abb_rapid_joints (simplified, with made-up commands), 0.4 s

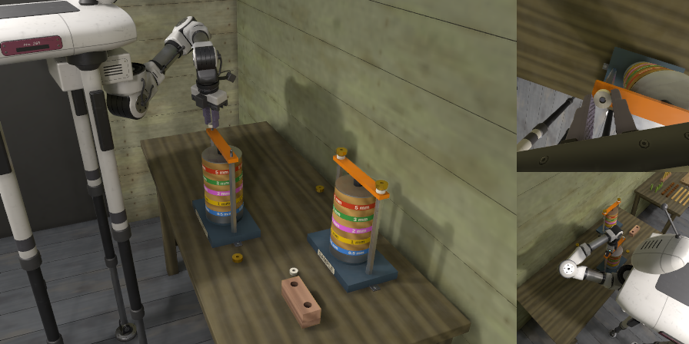R joints -34 112 65 140 60 99 -130, 454 -156 1081, 12 16 -98, 34 -93 -11, 23. Torso joints 664. Base. Camera -137 -1424 1673, 45 75 -49, 86 -52 0
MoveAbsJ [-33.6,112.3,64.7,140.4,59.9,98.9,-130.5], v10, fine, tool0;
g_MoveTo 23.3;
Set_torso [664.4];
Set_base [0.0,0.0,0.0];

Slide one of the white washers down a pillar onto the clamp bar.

MoveAbsJ [-33.4,111.8,67.0,141.6,61.8,97.5,-131.0], v40, fine, tool0;
g_MoveTo 38.3;
Set_base [-0.1,-0.2,0.0];
